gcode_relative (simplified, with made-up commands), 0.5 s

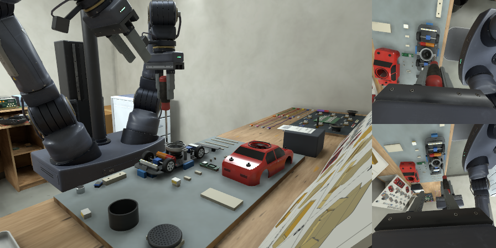R 425 -136 323, 1 67 -74, -100 1 0, 48. L 369 5 218, 0 0 -100, -100 -3 0, 29. Base. Camera 882 -495 298, -64 74 -23, 76 65 -1

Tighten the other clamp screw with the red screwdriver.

T1 G91 G1 X0.0 Y0.3 Z0.0
T2 G91 G1 X0.1 Y-0.4 Z0.2 A-0.4 B-0.1 C-58.9 S0.0
